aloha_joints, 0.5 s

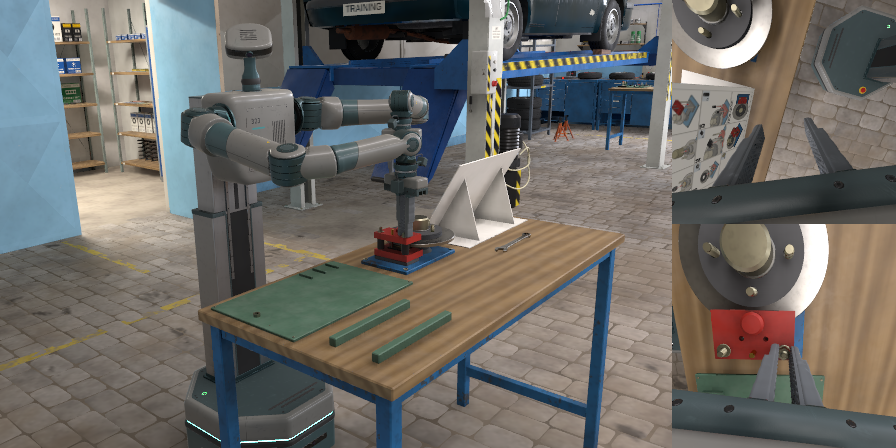R joints 80 8 -78 75 -103 97 162, 669 21 104, -1 0 -100, 99 -14 -1, 16. L joints 84 64 -73 132 96 -100 2, 443 317 190, 0 0 -100, -92 -40 0, 60. Torso joints 742. Base. Camera 1704 -1426 621, -65 72 -27, 75 66 -3
[1.470, 1.118, -1.275, 2.312, 1.669, -1.751, 0.032, 0.47, 1.392, 0.142, -1.360, 1.302, -1.790, 1.701, 2.834, 0.12, 0.742, 0.000, 0.000, 0.000]

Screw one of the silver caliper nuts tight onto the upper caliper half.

[1.470, 1.118, -1.275, 2.312, 1.669, -1.751, 0.033, 0.47, 1.397, 0.146, -1.368, 1.309, -1.783, 1.693, 2.701, 0.24, 0.742, 0.000, 0.000, 0.000]
